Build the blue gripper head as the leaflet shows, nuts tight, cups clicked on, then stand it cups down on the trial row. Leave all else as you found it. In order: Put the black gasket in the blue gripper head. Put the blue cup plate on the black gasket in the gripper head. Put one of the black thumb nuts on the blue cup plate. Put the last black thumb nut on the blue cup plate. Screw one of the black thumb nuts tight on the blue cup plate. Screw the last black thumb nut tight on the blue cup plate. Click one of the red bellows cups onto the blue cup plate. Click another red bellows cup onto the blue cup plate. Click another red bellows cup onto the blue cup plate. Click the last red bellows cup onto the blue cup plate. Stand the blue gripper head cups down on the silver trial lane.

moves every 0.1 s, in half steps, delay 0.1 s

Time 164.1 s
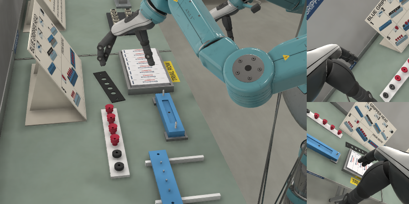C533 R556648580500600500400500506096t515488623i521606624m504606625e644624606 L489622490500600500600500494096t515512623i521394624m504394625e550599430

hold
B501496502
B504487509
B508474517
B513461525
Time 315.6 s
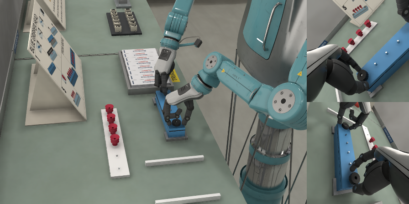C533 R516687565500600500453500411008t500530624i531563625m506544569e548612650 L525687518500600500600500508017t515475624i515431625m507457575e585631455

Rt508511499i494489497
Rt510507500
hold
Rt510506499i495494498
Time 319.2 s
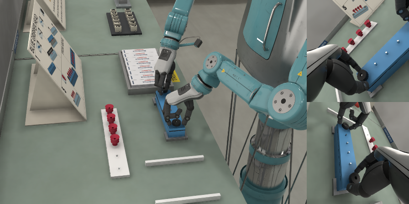C533 R516687565500600500454500411017t513524624i518569625m506544569e548612650 L525687518500600500600500508017t515475624i515431625m507457575e585631455

Rt488509500i512492500
Rt496509500i504492499
Rt505511499i497490498
Rt508511499i493489497
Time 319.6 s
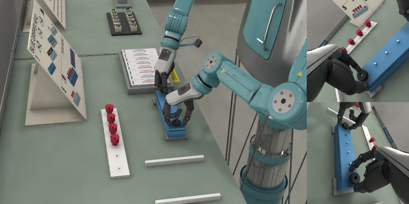C533 R516687565500600500453500411004t500533624i531560625m506544569e548612650 L525687518500600500600500508017t515475624i515431625m507457575e585631455

Rt510507499i495493498
Ri495494498
Rt510506499i495494498
Rt510507498i494494497
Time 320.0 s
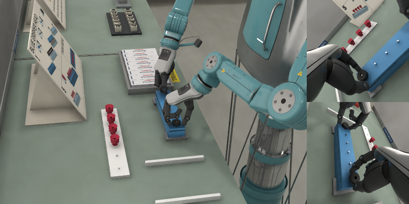C533 R516687565500600500454500411004t503533624i527559625m506544569e548612650 L525687518500600500600500508017t515475624i515431625m507457575e585631455

Rt511508498i494494497
Rt512508497i494493497
Rt512509497i494492497
Rt511511497i494491497
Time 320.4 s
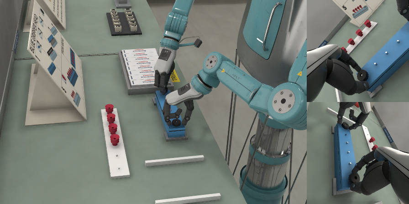C533 R516687565500600500454500411009t509529624i521563625m506544569e548612650 L525687518500600500600500508017t515475624i515431625m507457575e585631455

hold
Rt504500500i497502500
Rt502497499i499504500
Rt502496499i500505500
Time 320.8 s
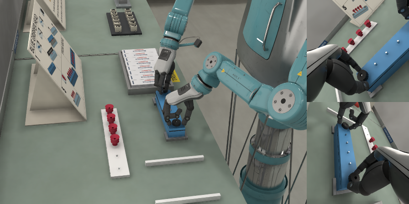C533 R516687565500600500454500411012t515527625i515565625m506544569e548612650 L525687518500600500600500508017t515475624i515431625m507457575e585631455

Rt497498500i503503500
Rt490500500i510500500
Rt484505500i514495500
Rt485508500i514493500
